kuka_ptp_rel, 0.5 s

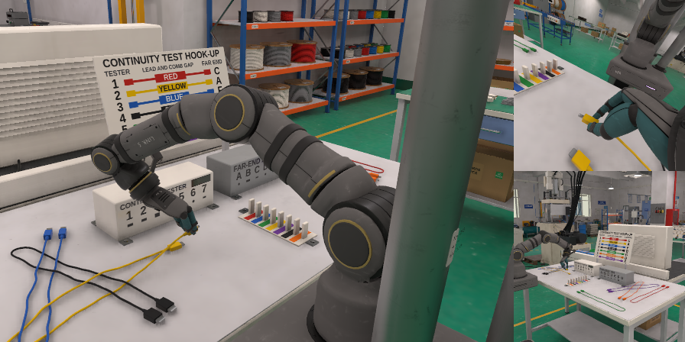R joints 3 59 20 63 149 -105 25, 476 -23 60, 2 -44 -90, -100 -6 1, 1, tips 13 30 104, 14 49 105, 5 38 53. Torso joints 513. Base. Camera -178 498 525, 62 -69 -37, -73 -68 3

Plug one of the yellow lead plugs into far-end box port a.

PTP_REL {A1 12.41, A2 -7.49, A3 -3.31, A4 12.08, A5 -3.90, A6 7.44, A7 -7.49}
GRIP(0.0)
